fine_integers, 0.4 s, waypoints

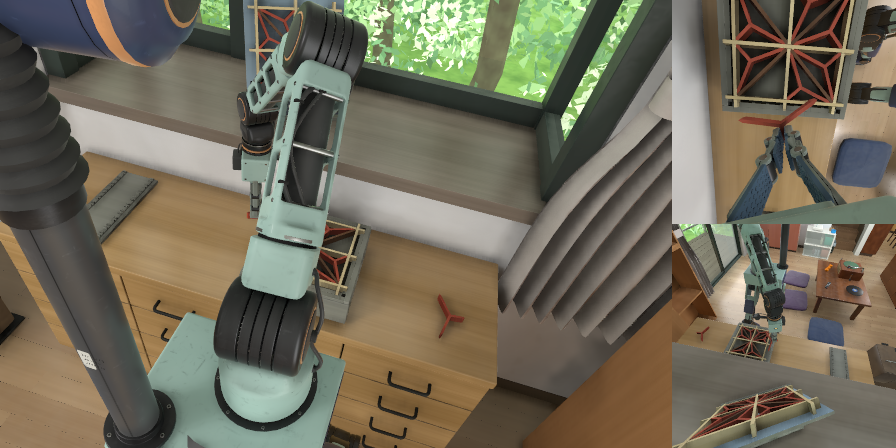R 489 207 171, 0 2 -100, -94 -34 0, 5. Base. Camera -272 -111 934, 71 11 -69, 26 -96 12
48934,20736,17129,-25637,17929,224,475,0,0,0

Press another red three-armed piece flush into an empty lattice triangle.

50722,14755,16070,-28666,12371,314,0,-1,16,0
